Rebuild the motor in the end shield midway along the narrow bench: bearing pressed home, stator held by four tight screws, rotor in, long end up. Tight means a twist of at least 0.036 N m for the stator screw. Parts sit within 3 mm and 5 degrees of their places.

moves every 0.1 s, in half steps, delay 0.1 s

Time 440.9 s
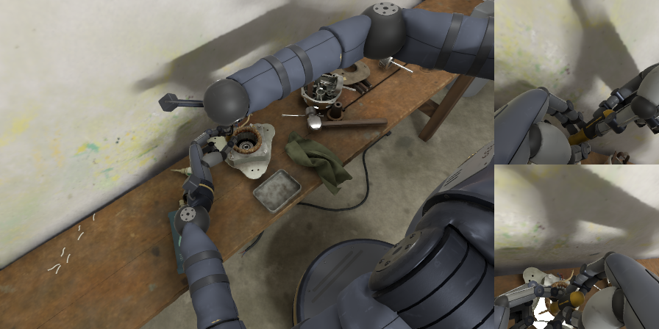C558 R484653369498600502503498600015t515531624i524561626m507561625r490543556l478542551e555602381 L483663369571506571571503429014t515468625i524440626m506439625r490460562l479461556e495656244

Lr500500497
Lr500499497l500500498
Rt500505499i499497499m500498499
Rt500501500i500499500m500499500 Lr500499497l500500498
Rt500499500i500501500m500501500
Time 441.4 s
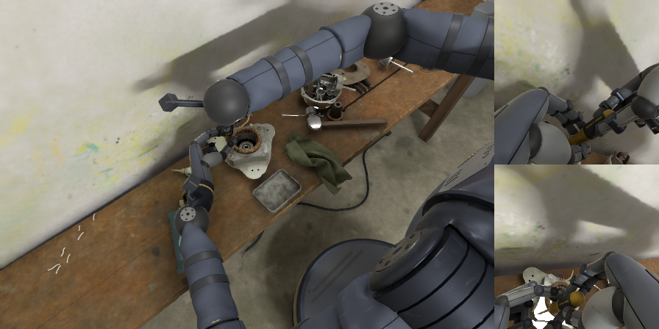C558 R484653369498600502503498600016t515531624i524562626m507561625r490543556l478542551e555602381 L483663369571506571571503429014t515469625i524440625m506439625r490459558l479460553e495656244

Rt500498500i500503500m500502500
Rt500496500i500504500m500504500 Lr500499499l500499499
Rt500494500i500507500m500507500r500500501l500500501
Rt500494500i500507500m500508500r500499502l500499504
Rr500498506l500499503 Lr499499499l500499499
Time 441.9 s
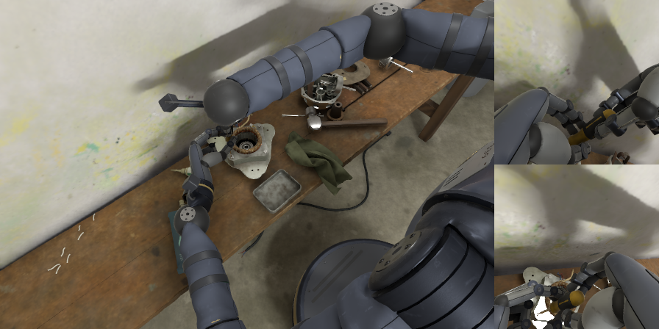C558 R484653369498600502503498600026t515526624i524568626m507567625r490543557l478542551e555602381 L482663369571506571571503429014t515468625i524440625m506439625r490458557l478459551e495656244

Rr500499504l501498505
Rl500500503
Rr500500502l500500503
R498498501l500500502
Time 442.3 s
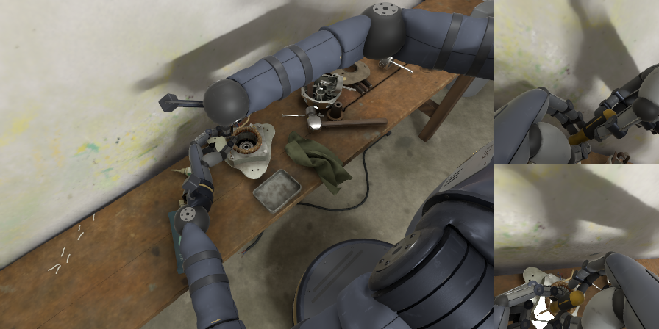C558 R484653369498600502503498600033t515523624i524571626m507571625r490541561l478540557e555602381 L482663369571506571571503429014t515468625i524440625m506439625r490458556l478458551e495656244

R500498500500488500500r500500502
R501498497501448497500r500500502e523486544
R502500499501412497500r500500502l501500501
R504500500501396497500r500500502
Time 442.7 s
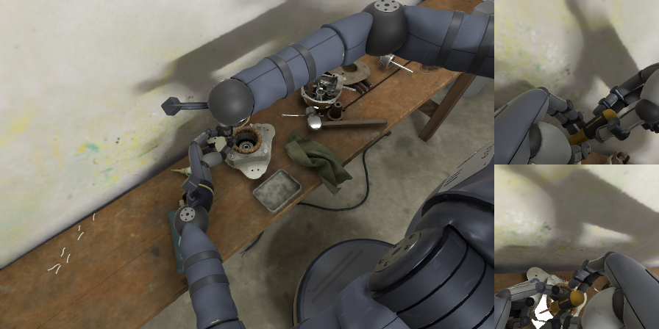C558 R483652369498600503478497598033t515523624i524571626m507571625r490541564l478540558e559600389 L482663369571506571571503429014t515468625i524440625m506439625r490458556l478458551e495656244

R506500498501392497500e563506582
R504500498501392497500r500499501l500499501
R503500501499394498500r500499501
R502500504500396500500
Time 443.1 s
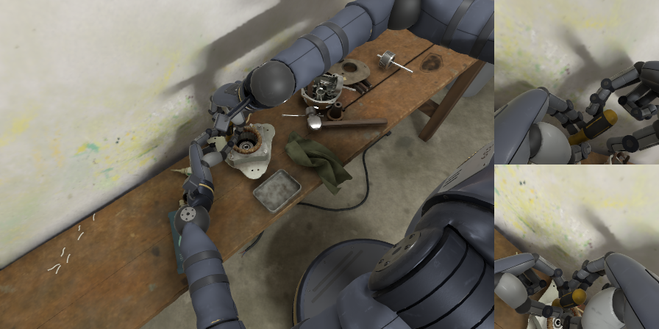C558 R484653369499600503415498553033t515523624i524571626m507571625r490541566l479539559e573601405 L482663369571506571571503429014t515468625i524440625m506439625r490458556l478458551e495656244

R502500506500400500500 Lt500488496r500499500
R502498504500408500500e536496528
R499498503499416498500
R497498503499420498500
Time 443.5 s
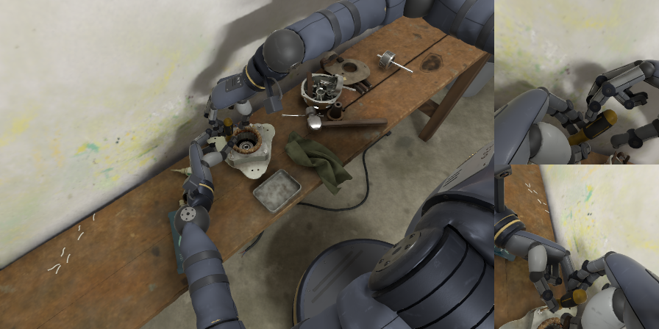C558 R485653369498600503401499485033t515523624i524571626m507571625r490540566l478539560e580601411 L483663369571506571571503429014t515468624i524440625m506439625r490457556l478458551e495656244

R497500503499422498500
R497500503500422500500
R497500503502418499500
R497500503502412499500
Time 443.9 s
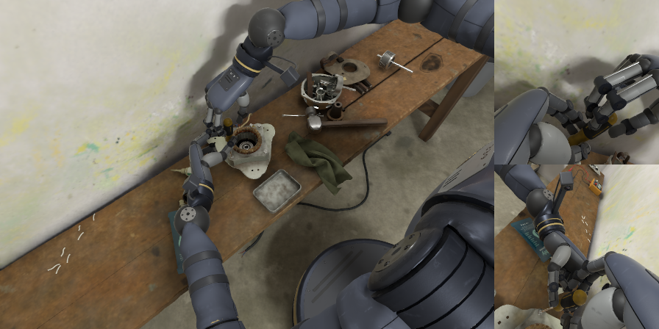C558 R484652370498600502426500433033t515523624i524571626m507571625r490540566l478539560e576606407 L483663369571506571571503429014t515468624i524440625m506439625r490457556l478458551e495656244

R498500501501410497500e437498440
R497502499501416497500e431476430
R496498500502422499500
R497498499502442499500
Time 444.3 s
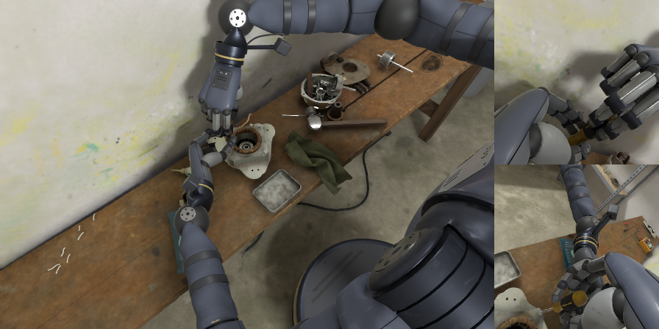C558 R484653370498600502479501402033t515523624i524571626m507571625r490540566l478539560e562604392 L482663369571506571571503429014t515468624i524440625m506439625r490457556l478458551e495656244

R499500494502472499500
hold
hold
hold
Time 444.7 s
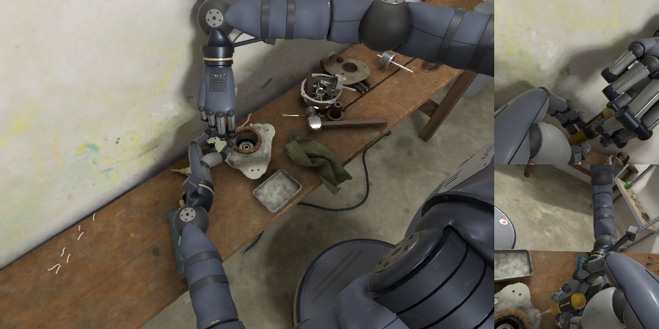C558 R484653369498600502499502400033t515523624i524571626m507571625r490540566l478539560e558603387 L482663369571506571571503429014t515468624i524440625m506439625r490457556l478458551e495656244

hold
Ri500498500m500499500
R498498501t500502500
R497498503t500507499i499496499m500496499r500500498l501500498
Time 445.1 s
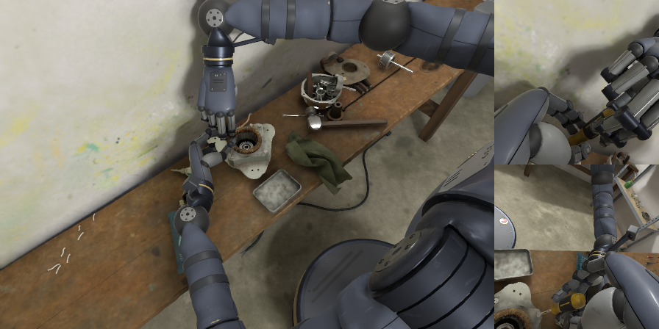C558 R484653369498600502499502400033t515523624i524570626m507571625r490540566l478539560e558603387 L482663369571506571571503429014t515468624i524440625m506439625r490457556l478458551e495656244

Rt500501500i500498500m500499500r500501500l501500500
Rt500505499i499496499m500497499r500500499l500500499
Rt500498500i500501500m500500501r500500501l500500501
Ri500501500
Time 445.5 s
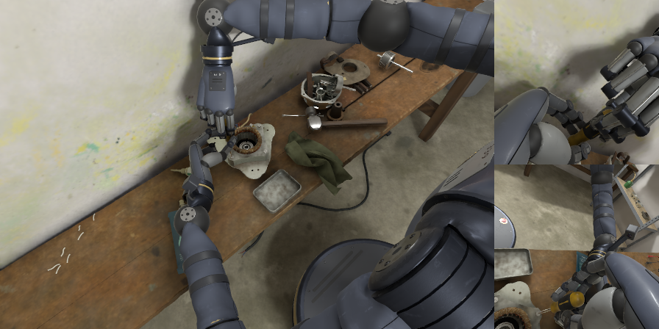C558 R483652370498600502499502400026t515527624i523567625m507568625r490540565l479539559e558602386 L482663369571506571571503429014t515468624i524440625m506439625r490457556l478458551e495656244

Rt500501501i500497501m500497501
Rm500494500
Rt500504500i500495500m500494499
Rt500505500i500493499m500494499
Rt500505500i500494500m500494500
